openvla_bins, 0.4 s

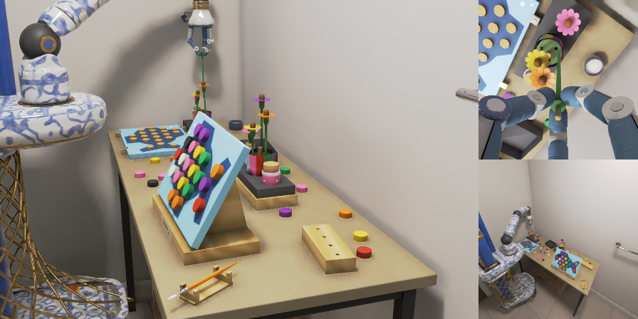R -133 -388 2031, 1 96 27, 95 -9 29, 7, tips 0 -11 146, 10 5 146, -10 6 146. Base. Camera 535, -1 -95 -30

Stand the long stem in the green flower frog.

128 146 135 127 130 129 9 128 128 128 128 128 128 128 128 128 128 128 128
